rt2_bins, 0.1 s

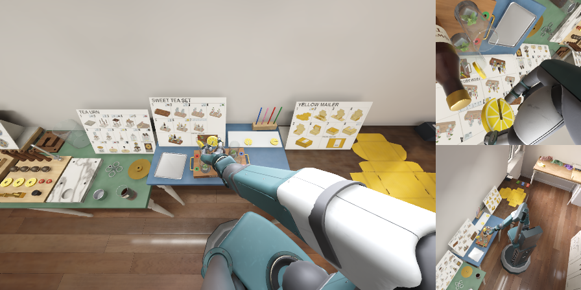R 214 474 276, 73 64 -21, -63 54 -55, 32, tips 15 13 124, 15 76 126, 6 44 72. Base. Head 44 57. Camera -11 221 792, 38 38 -84, 70 -71 0

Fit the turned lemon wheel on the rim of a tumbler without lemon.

0 115 134 115 128 109 144 179 128 128 128 128 128 128 128 128 128 128 128 128 128 128
